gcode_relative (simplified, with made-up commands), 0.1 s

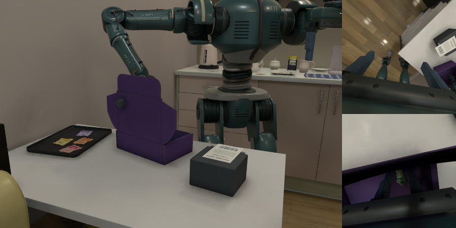R 276 -469 20, 18 -18 -97, -73 -68 -1, 35. L 498 46 331, 0 0 -100, 0 -100 0, 110. Base. Camera 1220 -486 377, -96 14 -26, 14 99 1

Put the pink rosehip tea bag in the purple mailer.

T1 G91 G1 X0.0 Y0.0 Z0.0 A0.0 B0.0 C0.0 S42.7
